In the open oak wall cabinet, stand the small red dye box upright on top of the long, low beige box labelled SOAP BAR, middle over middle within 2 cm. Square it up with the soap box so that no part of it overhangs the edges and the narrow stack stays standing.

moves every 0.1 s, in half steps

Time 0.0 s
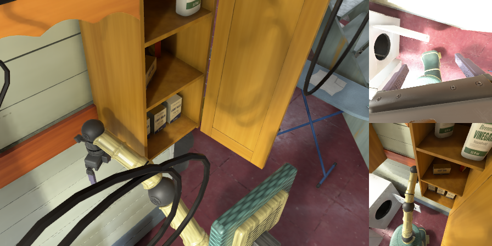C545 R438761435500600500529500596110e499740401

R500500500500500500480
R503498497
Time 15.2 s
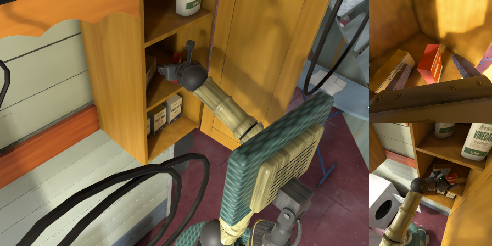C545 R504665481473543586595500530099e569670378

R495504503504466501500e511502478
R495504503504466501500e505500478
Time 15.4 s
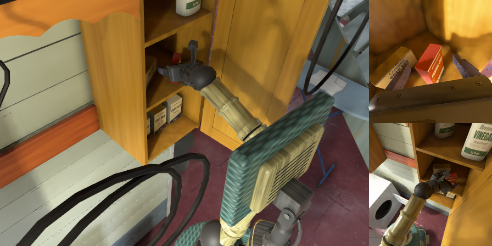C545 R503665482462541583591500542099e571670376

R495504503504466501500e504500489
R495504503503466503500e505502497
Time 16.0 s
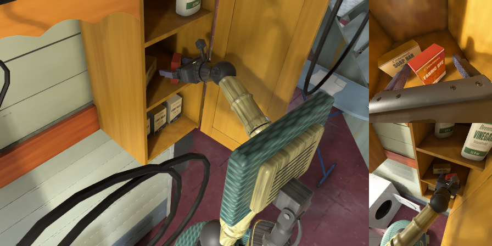C545 R502666482433538564569500573099e572671377

R496500499503472503500e505502524
R496502499502478500500
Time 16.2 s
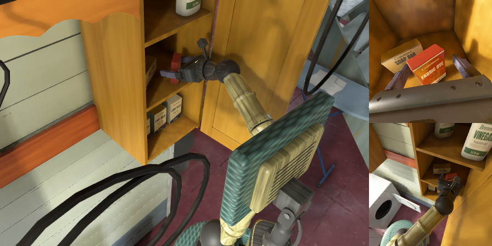C545 R502667482426536557561500579099e573671379

R498502500502484500471e502502517
R498502500500488500500
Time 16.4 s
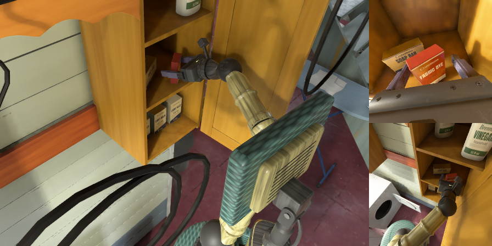C545 R502667482423536553557499582084e573671381

R498502500500492500500
hold
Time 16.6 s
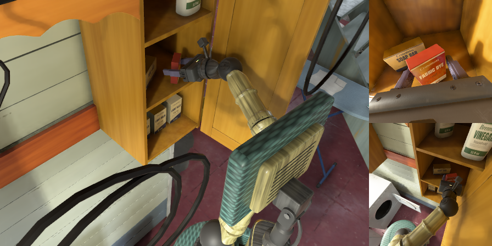C545 R502667482422536551555500584070e574672383

R502500500
hold
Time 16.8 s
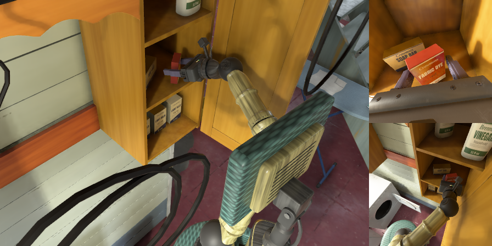C545 R502667482422536551555500584070e574672383

hold
hold
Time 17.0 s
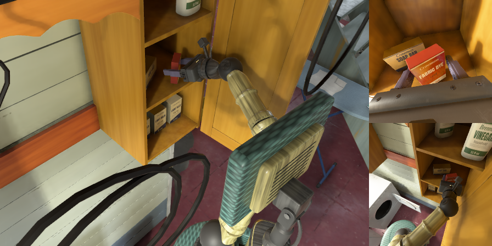C545 R502667482422536551555499584070e574672383

hold
R500500500500500500497
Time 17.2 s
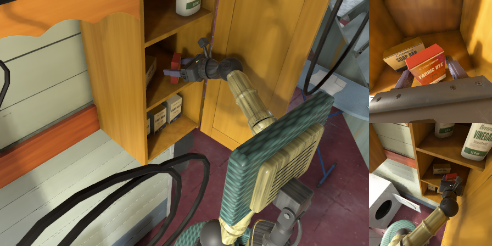C545 R502667482422536551555499584070e574672383

R500500498500500500496
hold
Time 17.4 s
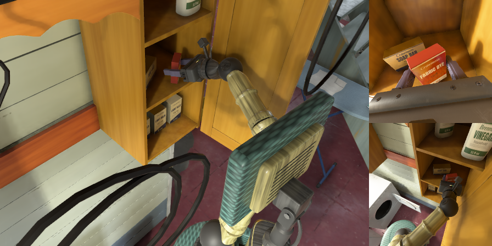C545 R502667482422536551555499584066e574672383

R502498500500500500497
hold
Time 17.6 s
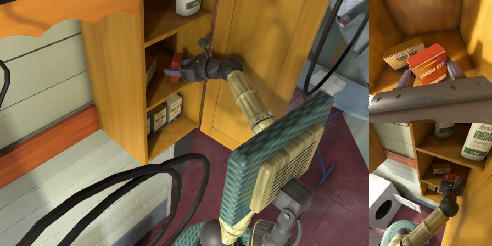C545 R502667482422536551555499584064e574672383

hold
hold
